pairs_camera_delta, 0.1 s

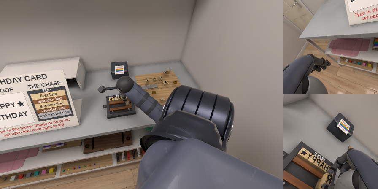R -98 17 756, 1 67 74, -18 -73 66, 11, tips 15 28 124, 16 64 125, 7 45 63, -10 42 56, -22 42 51. L -600 368 414, 0 67 75, 87 37 -33, 96, tips 15 12 123, 21 -106 124, 4 -106 125, -13 -107 122, -28 -104 102. Base. Head -60 48. Camera 653, 0 -67 -75

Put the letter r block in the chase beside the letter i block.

R: position x=-8 y=+9 z=+8 rotation rx=+0.1 ry=-0.7 rz=-0.1 grip=-11 thumb thumb_x=+2 thumb_y=+11 thumb_z=-2 index index_x=+1 index_y=-10 index_z=-3 middle middle_x=+0 middle_y=+0 middle_z=+0 ring ring_x=+0 ring_y=+0 ring_z=+0 little little_x=+1 little_y=+0 little_z=+0 | L: position x=+0 y=+0 z=+0 | base forward=+0 left=+0 turn_left=+0.0 | head pan=+0.1 tilt=+0.0
